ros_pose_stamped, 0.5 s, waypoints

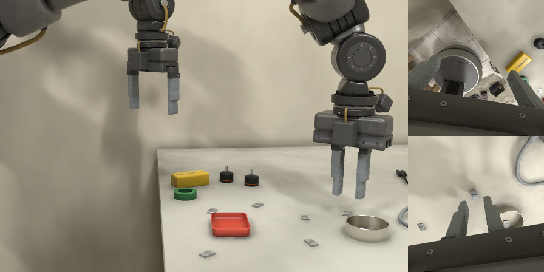R 548 -528 845, 0 0 -100, 11 -99 0, 26. L 520 -92 942, 0 0 -100, 0 -100 0, 110. Camera -164 -861 1071, 73 66 -18, 67 -74 1
right_pose: {position: {x: 0.5482, y: -0.5278, z: 0.8447}, orientation: {x: 0.998, y: 0.055, z: -0.002, w: 0.001}}
right_gripper: {position: 0.0260}
left_pose: {position: {x: 0.5195, y: -0.0918, z: 0.9425}, orientation: {x: -1.000, y: 0.000, z: 0.000, w: 0.000}}
left_gripper: {position: 0.1100}

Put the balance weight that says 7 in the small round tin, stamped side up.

right_pose: {position: {x: 0.5512, y: -0.5251, z: 0.8117}, orientation: {x: 0.989, y: 0.151, z: -0.001, w: -0.001}}
left_pose: {position: {x: 0.5192, y: -0.0921, z: 0.9426}, orientation: {x: -1.000, y: 0.000, z: 0.000, w: 0.000}}
